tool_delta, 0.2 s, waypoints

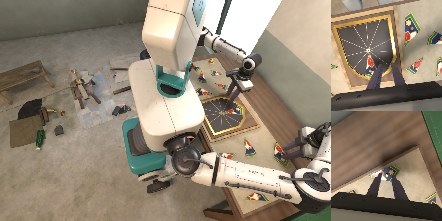R 612 730 212, 0 100 0, -32 0 -95, 36. L 400 711 536, 1 100 0, -28 0 96, 32. Base. Camera 795, 2 85 52, 100 -3 0

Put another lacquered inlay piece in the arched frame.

R500500501500500500500 L519564501500501499505 B500500500
